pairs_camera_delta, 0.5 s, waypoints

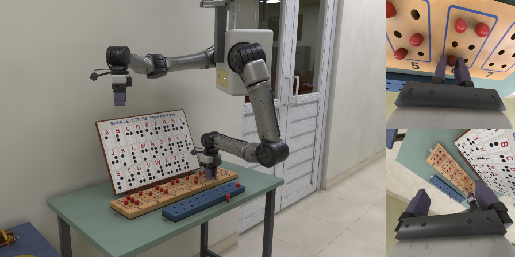R -285 -109 1301, -1 97 22, -15 -22 96, 94. L 83 220 1568, -1 97 22, 73 -15 67, 20. Base. Camera 581, 1 -98 -22

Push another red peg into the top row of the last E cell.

R: position x=+0 y=+0 z=+0 | L: position x=+20 y=-20 z=-65 rotation rx=-0.1 ry=+0.0 rz=-0.1 grip=+6 | base forward=+0 left=+0 turn_left=+0.0
